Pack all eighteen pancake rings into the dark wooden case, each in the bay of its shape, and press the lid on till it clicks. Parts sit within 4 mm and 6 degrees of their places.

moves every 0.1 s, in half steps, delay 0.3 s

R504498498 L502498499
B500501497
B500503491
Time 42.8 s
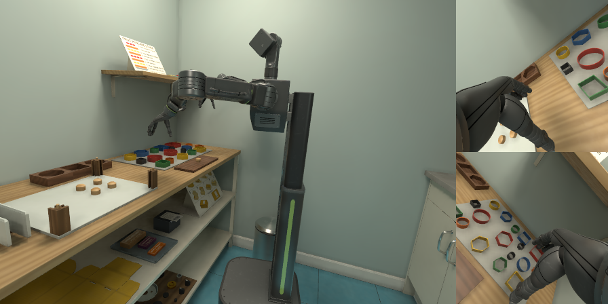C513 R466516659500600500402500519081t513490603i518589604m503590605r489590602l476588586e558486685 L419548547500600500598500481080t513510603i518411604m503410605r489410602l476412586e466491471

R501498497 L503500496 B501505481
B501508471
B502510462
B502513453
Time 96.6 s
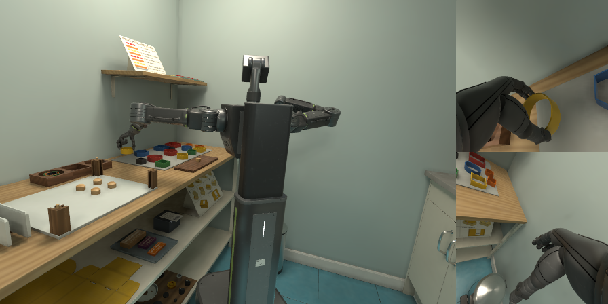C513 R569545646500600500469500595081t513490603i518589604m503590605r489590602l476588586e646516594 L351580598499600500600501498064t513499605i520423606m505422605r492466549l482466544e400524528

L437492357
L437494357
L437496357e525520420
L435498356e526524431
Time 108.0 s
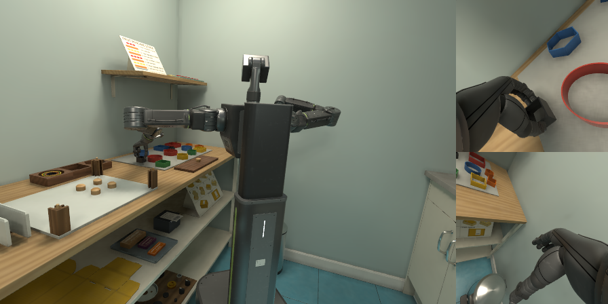C513 R569545646500600500469500595081t513490603i518589604m503590605r489590602l476588586e646516594 L380587591499600500593501462035t513486604i520438605m506438605r492466551l483467546e403527507

L415474419r500500498l500499498
L397478402
L391478394
L388478393501498502500
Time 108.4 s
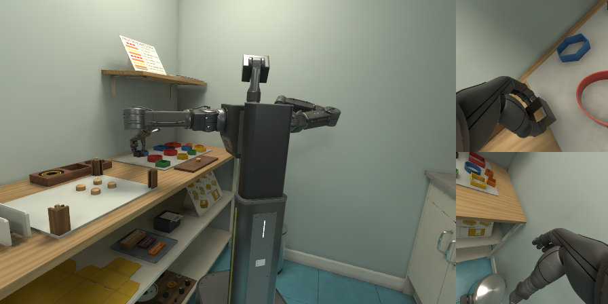C513 R569545646500600500469500595081t513490603i518589604m503590605r489590602l476588586e646516594 L372580584499600500593501462035t513486604i520438605m506438605r492467549l482467544e406529499

L390478392m499507498r500499499l500499500e522512460
L388478393e520514468
L388480393
L390486392501498502500
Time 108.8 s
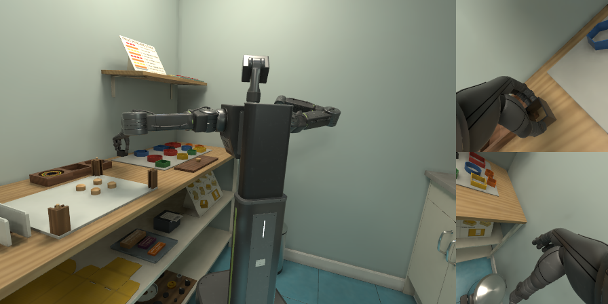C513 R569545645500600500469500595081t513490603i518589604m503590605r489590602l476588586e646516594 L356577569499600501593501462035t513486604i520438605m506438605r492467548l482466543e410530489

L391494394t502485498r499499499
L395522398
L404548407499498503500
L425556426
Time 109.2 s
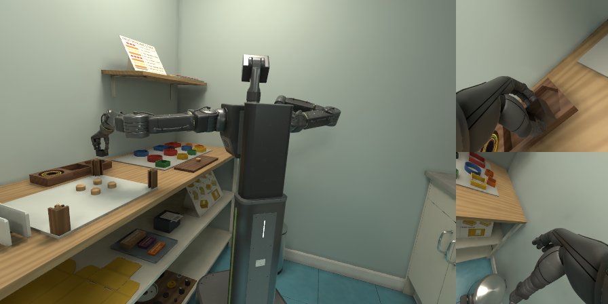C513 R569545645500600500469500595081t513490603i518589604m503590605r489590602l476588586e646516594 L338574551500600501593501463035t513486604i520438605m505438605r492466548l482465543e412531487

L447546448
L472526471
hold
Lt500486497r500499500
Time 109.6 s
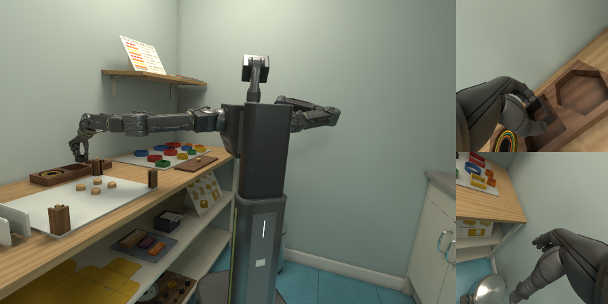C513 R569545645500600500469500595081t513490603i518589604m503590605r489590602l476588586e646516594 L322582536499600501593501463035t514486605i520438605m505438605r491465547l482465543e409531491

hold
hold
L498508501
L496520502500502500500
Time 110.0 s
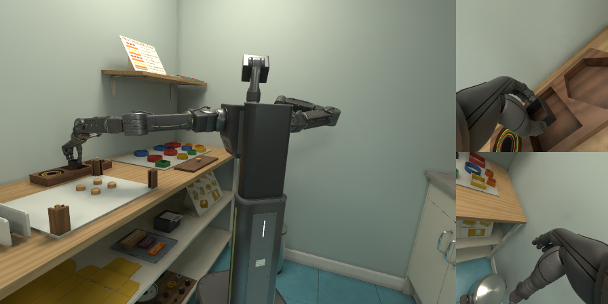C513 R569545645500600500469500595081t513490603i518589604m503590605r489590602l476588586e646516594 L320583534499600501593502464035t513486604i520438605m505438605r491464547l482465543e409531492

L496530502
L498536501
L500532500
L502526499
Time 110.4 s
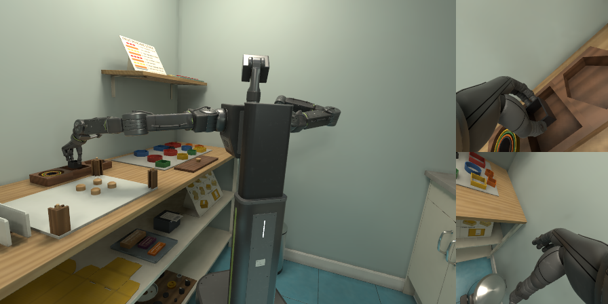C513 R569545645500600500469500595081t513490603i518589604m503590605r489590602l476588586e646516594 L320586535499600501593501463035t513486604i520438605m505438605r491464547l482465543e408531494

L504518498e499508503
L504512498
hold
hold
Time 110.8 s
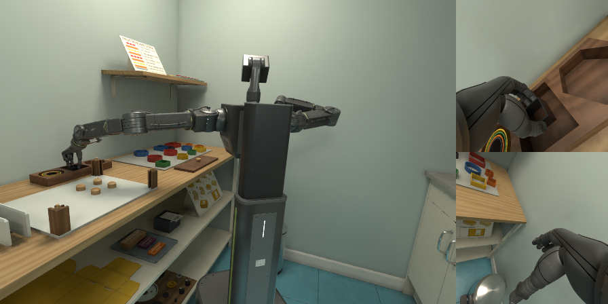C513 R569545645500600500469500595081t513490603i518589604m503590605r489590602l476588586e646516594 L319592535499600501593501463035t513486604i520438605m505438605r491464547l482465543e407531495

hold
Lt499506500i500501500m500501500l501500500
Lt499511499i500501500m500501500
Li500499500m500501500
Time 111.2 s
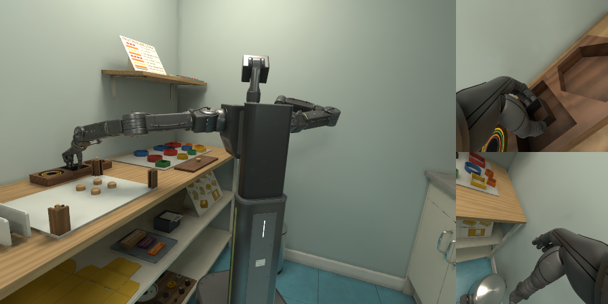C513 R569545645500600500469500595081t513490603i518589604m503590605r489590602l476588586e646516594 L319592535499600501593501463035t513486604i520438605m505438605r491464547l482465543e407532495

Lt499508499i500499500m500499500
Lt499502500m500499500
Lt500499500
Lt500496501
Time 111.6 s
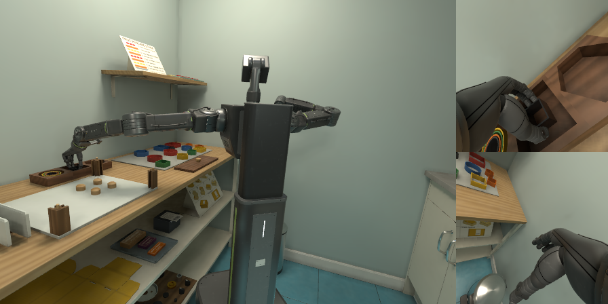C513 R569545645500600500469500595081t513490603i518589604m503590605r489590602l476588586e646516594 L319592535499600501593501463045t512496604i520438605m505439605r491464547l482465543e407532495

hold
Lt500497501
hold
hold
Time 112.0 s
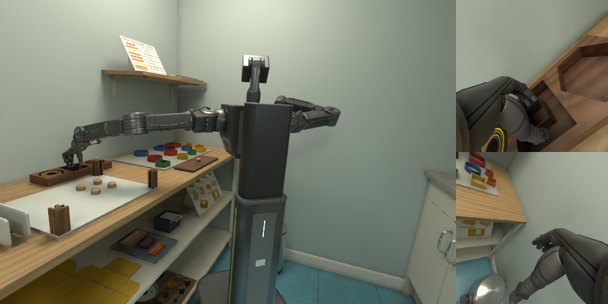C513 R569545645500600500469500595081t513490603i518589604m503590605r489590602l476588586e646516594 L319592535499600501593501463043t512494604i520438605m505438605r491464547l482465543e407532495

L502484499t501501500i500490500m500489500r500502508l501502506
L502470499t501505500i500486500m500485500l500502506
L502458499
L504456500r500501502
L515464517r500500501l500500501
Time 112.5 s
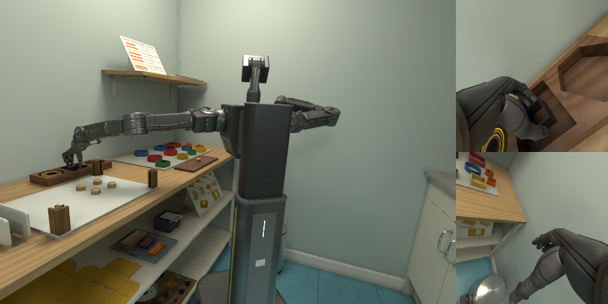C513 R569545645500600500469500595081t513490603i518589604m503590605r489590602l476588586e646516594 L319591535499600501593501463051t512494605i520430606m505430605r492466553l483467547e408532495

L531476540l500500501
L555486578500502500500
L576490612
L591490633
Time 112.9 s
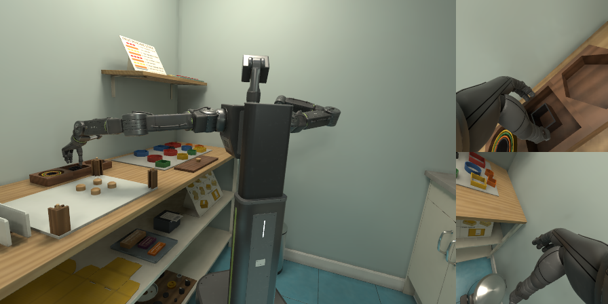C513 R569545645500600500469500595081t513490603i518589604m503590605r489590602l476588586e646516594 L320585536499600501593501463061t513498605i520424606m505423605r492466555l482467549e408531493

L599490640
L600492642
L599494640
L599494640500502500500
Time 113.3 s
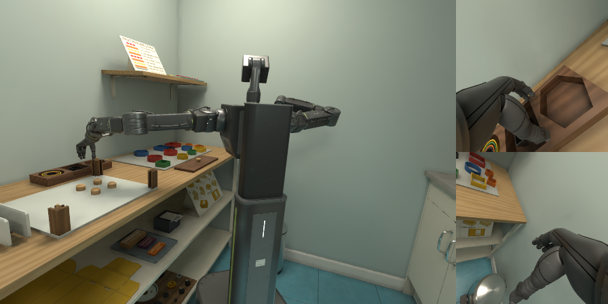C513 R569545645500600500469500595081t513490603i518589604m503590605r489590602l476588586e646516594 L334583557498600500593502462062t513498605i520424606m505423605r491466555l482467550e408530494

L599492640
L599492640
L598494643502502499500
Re500502500 L598496643e480478613
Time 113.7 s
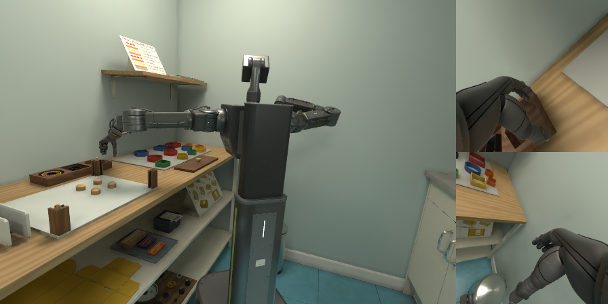C513 R569545646500600500469500595081t513490603i518589604m503590605r489590602l476588586e646516594 L348583578498600500592502462062t513498605i520424606m505423605r491466555l482467550e404527503

L597496641
L597492641500502500500
L598494639
L599496640
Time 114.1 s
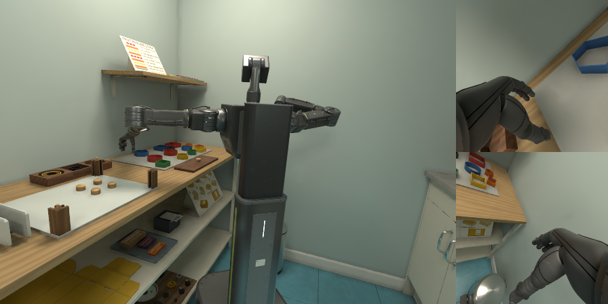C513 R569545646500600500469500595081t513490603i518589604m503590605r489590602l476588586e646516594 L365582605498600501592502461062t513498605i520424606m505423605r491466555l482467550e401525521

L599496640502502499500e529484647
L599496640502502499500
L597496641
L599498640
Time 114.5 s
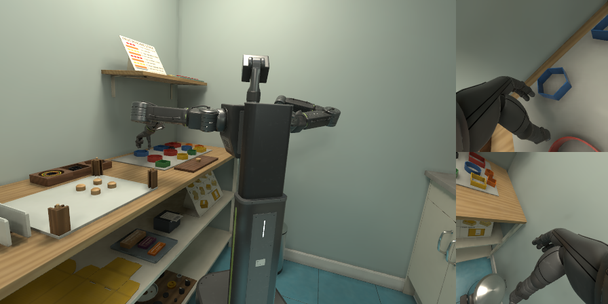C513 R569545646500600500469500595081t513490603i518589604m503590605r489590602l476588586e646516594 L381582628499600500592501461062t513498605i520424606m505423605r491466555l482467550e402522544

L599498640500502500500
L599500640e600512642
L595500636e614516633
L578500611503502501500
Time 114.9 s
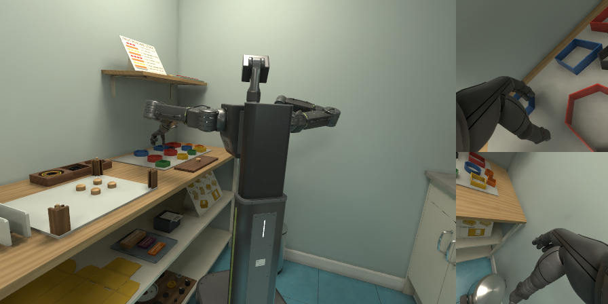C513 R569545646500600500469500595081t513490603i518589604m503590605r489590602l476588586e646516594 L397581652499600500592501460062t513498605i520424606m505423605r491466555l482467550e412521568

L557500579
L532502542
hold
hold
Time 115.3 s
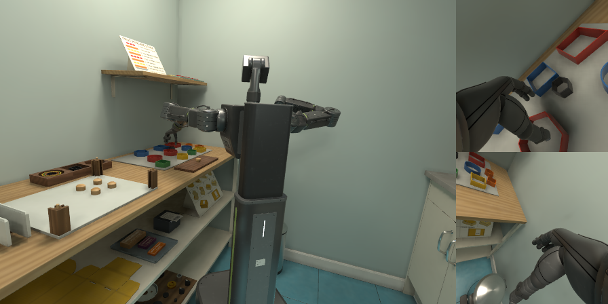C513 R570545646500600500469500595081t513490603i518589604m503590605r489590602l476588586e646517594 L411582672499600499591501459062t513498605i520424606m505423605r491466555l482467550e428524587

hold
hold
hold
L498498496
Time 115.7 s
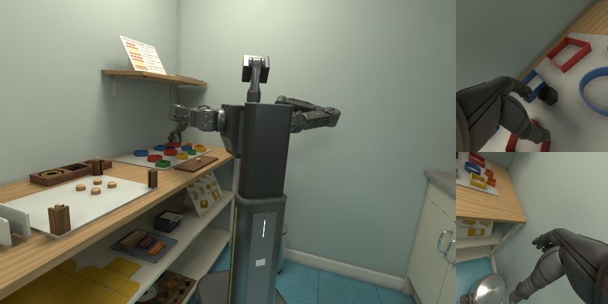C513 R570545646500600500469500595081t513490603i518589604m503590605r489590602l476588586e646517594 L412582674499600500591501459062t513498605i520424606m505423605r491466555l482467550e431525589

hold
L496498496
L496498496
L496498496
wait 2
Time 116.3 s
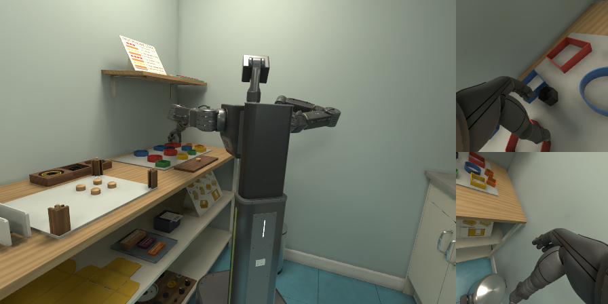C513 R570545646500600500469500595081t513490603i518589604m503590605r489590602l476588586e646517594 L412582674499600500591501459062t513498605i520424606m505423605r491466555l482467550e431525589

hold
B505497492
B515489475
B525481457
B532476446
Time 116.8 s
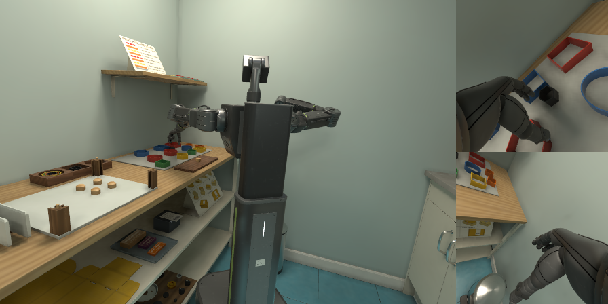C513 R570545645500600500470500595081t513490603i518589604m503590605r489590602l476588586e646517594 L412582675499600501591501458062t513498605i520424606m505423605r491466555l482467550e431525590

B533475445
B529478452
B518486469
hold
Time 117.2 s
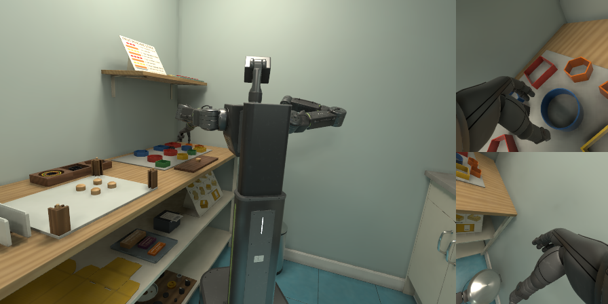C513 R588545653500600500481500598081t513490603i518589604m503590605r489590602l476588586e659516592 L435582701499600500585501448062t513498605i520424606m505423605r491466555l482467550e446525617

hold
hold
hold
hold
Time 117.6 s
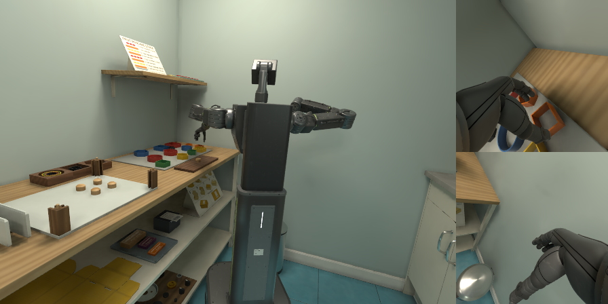C513 R601545656499600500488500599081t513490603i518589604m503590605r489590602l476588586e665517590 L452582715498600500581502442062t513498605i520424606m505423605r491466555l482467550e452524626

hold
hold
hold
hold
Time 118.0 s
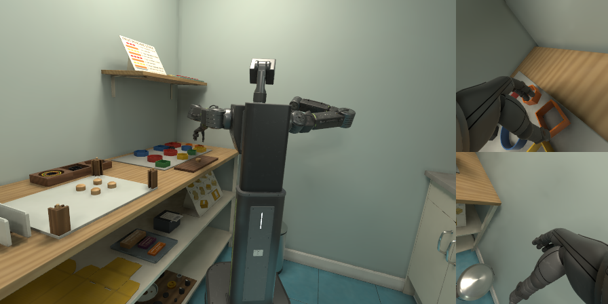C513 R600545656500600500488500599081t513490603i518589604m503590605r489590602l476588586e665517590 L451582715499600500581501442062t513498605i520424606m505423605r491466555l482467550e453525627

hold
hold
hold
hold
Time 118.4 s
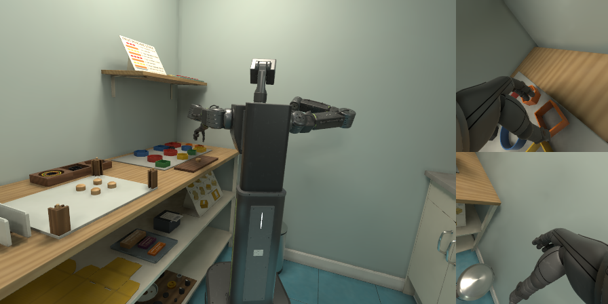C513 R600545655500600500488500599081t513490603i518589604m503590605r489590602l476588586e665517590 L451582714499600501581501442062t513498605i520424606m505423605r491466555l482467550e453525627

L499522498500498500500
L500544500
L502552499
L502542499
